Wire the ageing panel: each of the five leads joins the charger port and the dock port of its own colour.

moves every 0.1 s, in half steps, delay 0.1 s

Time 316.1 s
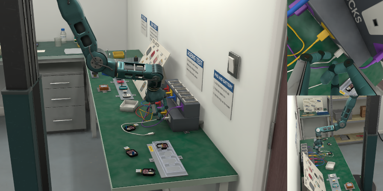C520 R520680658533594497552480417023t500480647i482489598m484510652e447606637

hold
R496496498
R490490499
R486486499
R484484497
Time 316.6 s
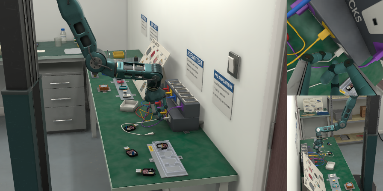C520 R519679658533594497552480417022t500481647i482489598m484509653e445606637

R480478495
R471474490
R459472481500506502500
R450472469498512502500
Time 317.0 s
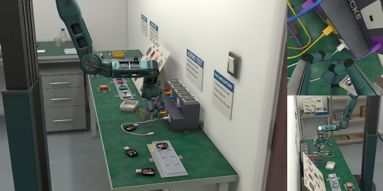C520 R514675657533594497552480417022t500481647i482489598m484509653e439608636

R441482456494522502500
R438496446492528503500
R453512453492526501500
R471522462492524501500
